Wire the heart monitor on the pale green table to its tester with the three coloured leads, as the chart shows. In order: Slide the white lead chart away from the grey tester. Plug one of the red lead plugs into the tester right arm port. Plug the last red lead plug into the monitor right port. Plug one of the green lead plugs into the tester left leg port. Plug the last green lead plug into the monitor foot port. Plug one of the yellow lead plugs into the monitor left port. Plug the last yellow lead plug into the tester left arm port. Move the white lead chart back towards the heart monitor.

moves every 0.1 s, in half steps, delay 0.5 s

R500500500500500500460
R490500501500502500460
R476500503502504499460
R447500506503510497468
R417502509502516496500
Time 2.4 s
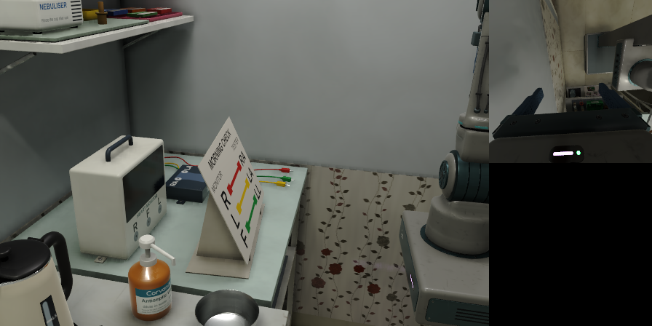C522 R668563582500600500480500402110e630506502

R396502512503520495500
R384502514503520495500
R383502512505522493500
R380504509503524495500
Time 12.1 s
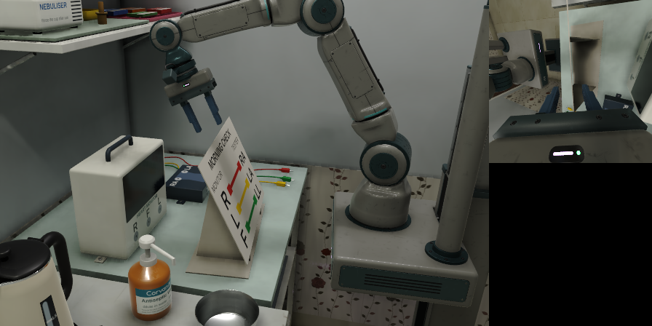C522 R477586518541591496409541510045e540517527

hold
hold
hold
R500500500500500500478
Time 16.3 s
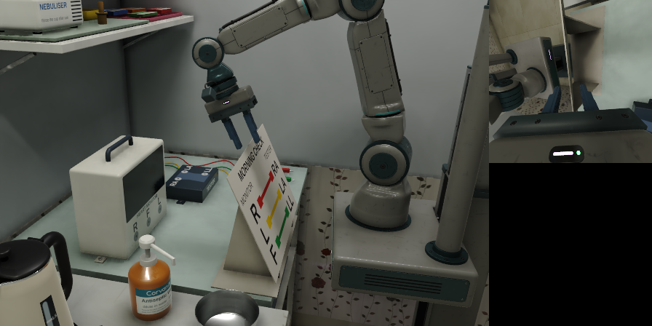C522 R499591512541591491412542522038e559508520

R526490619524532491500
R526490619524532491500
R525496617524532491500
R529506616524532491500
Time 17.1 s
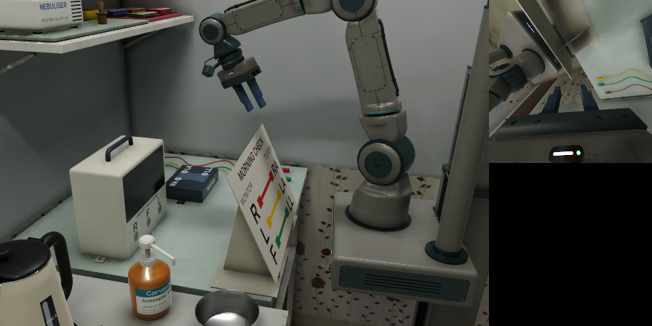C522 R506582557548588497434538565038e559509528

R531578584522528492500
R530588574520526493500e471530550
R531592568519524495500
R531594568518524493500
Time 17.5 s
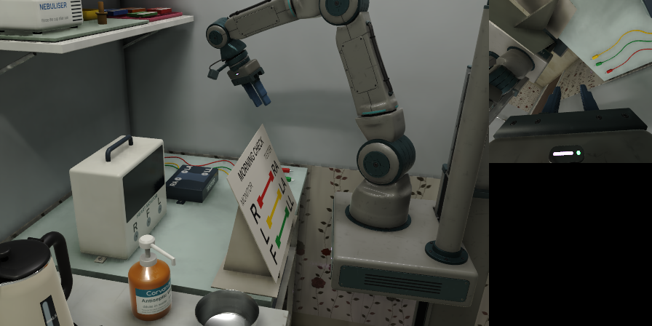C522 R512587580553585499453530583038e555512535

R530594567518524493500
R528594565519526495500
R530592567519524495500
R530594567519524495500e469558560
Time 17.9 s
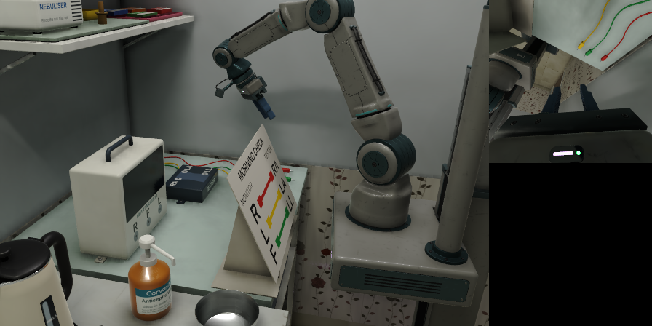C522 R518603596557582500473519594038e548518545

R529592562516522494500
R529586554515522496500
R524574545513518497500
R520560536512514498500
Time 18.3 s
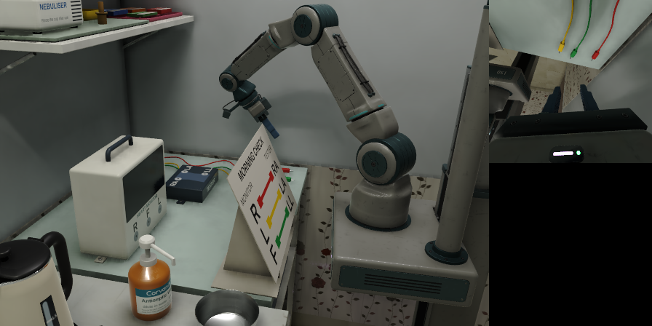C522 R524622610561579500491508599038e541526555

R516544526509510498500
R510528515506506498500
R505516509
hold
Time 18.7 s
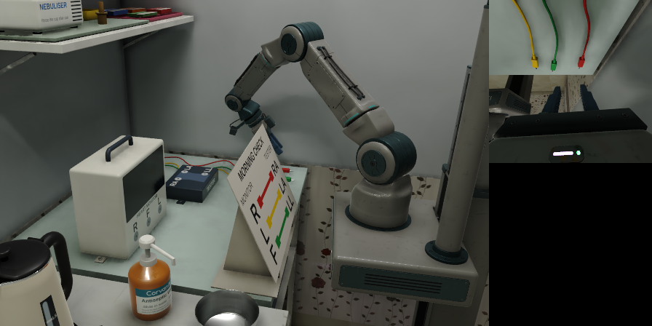C522 R529640622564577498507497600038e535539566

hold
hold
R503508500
R505518503500502500500
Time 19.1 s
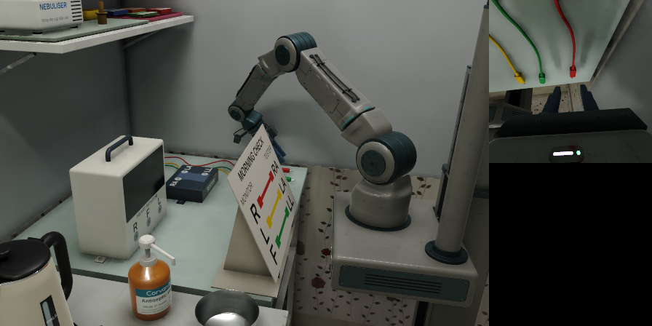C522 R532648627565576498513492599038e532546571

R509530505
R511536507
R512536505
R511530507e503516513
R508522504e505510512
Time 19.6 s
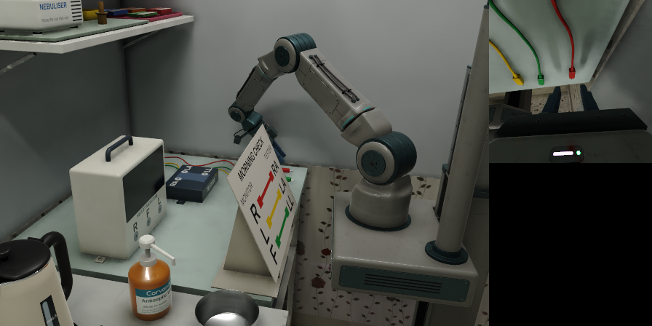C522 R532649627565576498513492599038e531547572

R505514503
R501506502
hold
hold
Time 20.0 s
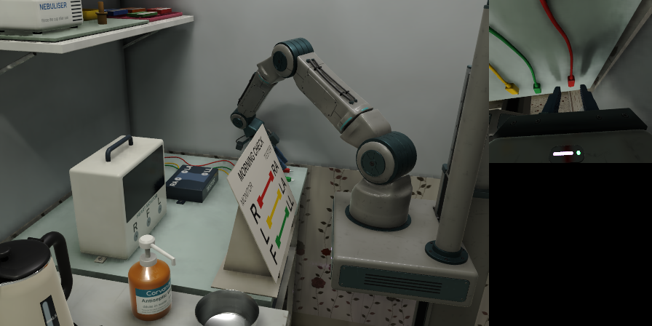C522 R535656628565576497514492599038e531552575

R500500500501500502462
hold
hold
hold
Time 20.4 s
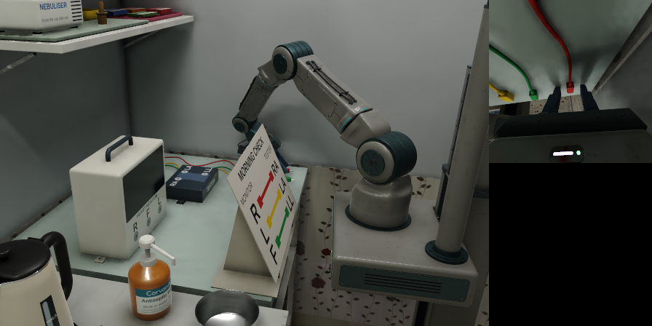C522 R536659629565576497514492599038e531553576

hold
hold
hold
hold
R502486499
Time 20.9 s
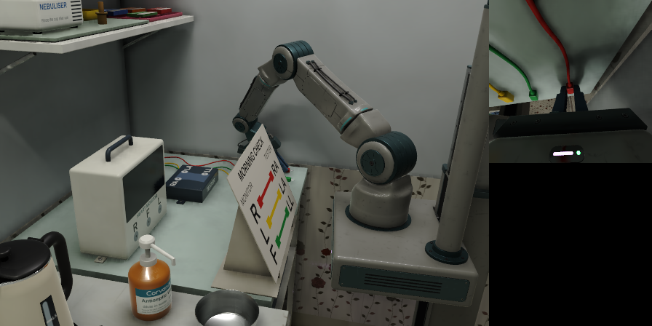C522 R536659629564576498514491599013e531552576

R505466496
R512434493499498506500
R521408490499498508500
R532392489500498513500
R540392485499498514500e572410455
R550396482498496517500
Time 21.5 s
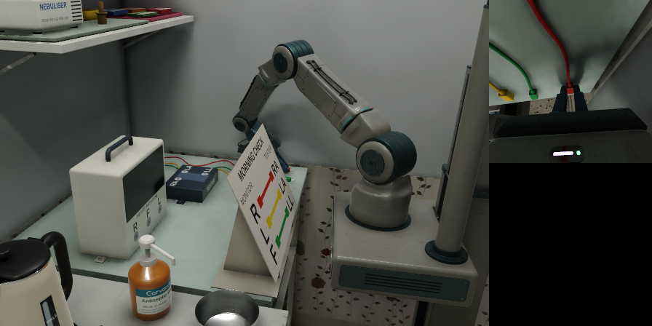C522 R536657629565576498514491599013e531552576

R557398481497496518500
R560400481498496520500
R560402481498498520500
R561402483498498520500
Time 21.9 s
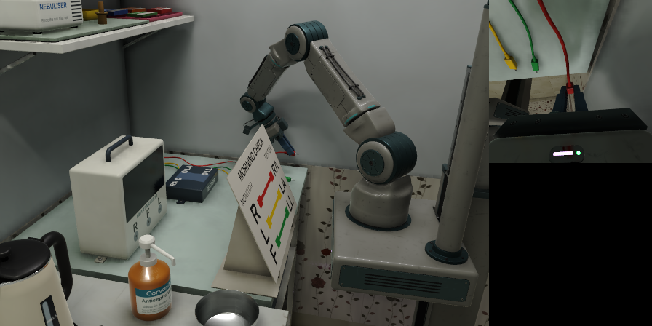C522 R541636626558581499513492599013e542534567

R560402481498496520500
R560404481498496520500
R557406481500496518500
R551416483498498517500
